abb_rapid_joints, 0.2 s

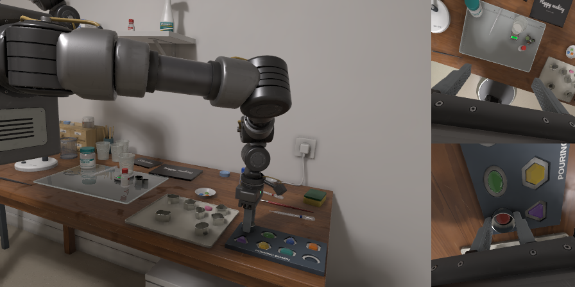R joints 88 46 -119 81 -59 3 25, 539 -426 791, 0 0 -100, -98 -20 0, 38. L joints 143 27 -111 132 -70 25 -153, 425 201 1161, 25 7 -97, 28 -96 0, 110. Torso joints 734. Base. Camera -191 -743 1209, 83 51 -22, 54 -84 6
T_ROB_R: MoveAbsJ [87.7,45.5,-119.0,80.8,-59.5,3.1,24.9], vmax, fine, tool0;
T_ROB_R: g_MoveTo 37.5;
T_ROB_L: MoveAbsJ [142.7,27.4,-110.6,131.8,-70.4,24.7,-152.9], vmax, fine, tool0;
T_ROB_L: g_MoveTo 110.0;
Set_torso [734.0];
Set_base [0.0,0.0,0.0];

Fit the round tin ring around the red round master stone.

T_ROB_R: MoveAbsJ [87.7,45.5,-119.0,80.6,-59.4,3.2,24.8], vmax, fine, tool0;
T_ROB_R: g_MoveTo 44.5;
